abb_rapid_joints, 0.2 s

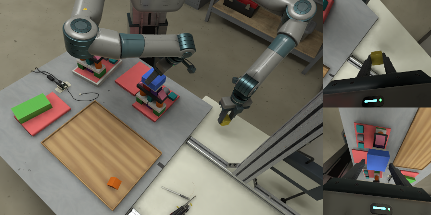R joints 86 17 -97 110 -77 98 54, 426 -66 260, -31 -26 -91, 64 -77 0, 92. L joints 91 36 -123 93 -92 57 -123, 619 253 115, 1 0 -100, 1 100 0, 38. Torso joints 817. Base. Camera 1087 -263 1015, -53 21 -82, 21 97 11
T_ROB_R: MoveAbsJ [86.3,17.2,-97.2,109.9,-77.2,97.8,53.9], vmax, fine, tool0;
T_ROB_R: g_MoveTo 92.1;
T_ROB_L: MoveAbsJ [90.9,36.5,-123.4,93.5,-92.3,56.7,-122.8], vmax, fine, tool0;
T_ROB_L: g_MoveTo 37.7;
Set_torso [817.1];
Set_base [0.0,0.0,0.0];

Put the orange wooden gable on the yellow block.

T_ROB_R: MoveAbsJ [90.1,19.4,-94.7,110.1,-73.9,99.8,51.6], vmax, fine, tool0;
T_ROB_L: MoveAbsJ [95.4,34.6,-122.9,101.2,-91.7,60.0,-108.3], vmax, fine, tool0;
T_ROB_L: g_MoveTo 0.0;
Set_torso [818.4];
Set_base [0.1,0.0,0.0];
